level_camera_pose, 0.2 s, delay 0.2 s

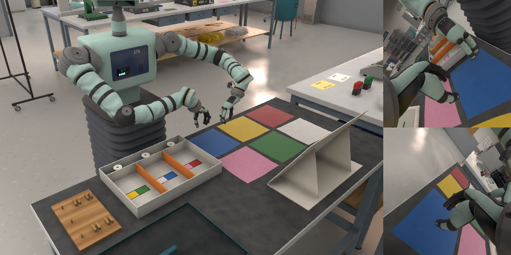R 43 757 1353, 0 100 -1, 77 0 64, 34, tips 13 16 104, 18 62 105, 4 63 105. L 163 723 1338, 0 100 0, 66 0 75, 40, tips 13 -14 105, 18 -66 106, 4 -68 105. Base. Camera 856, 0 50 87, 100 0 0
R511689588500600499577500564034t500500500i500500500m500500500 L541681585500600500566500575040t500500500i500500500m500500500 B500500500

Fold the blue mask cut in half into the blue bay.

R512693591500600499577500564035t501499500 L539687580500600500571500571031t500493499i500507499m500506499
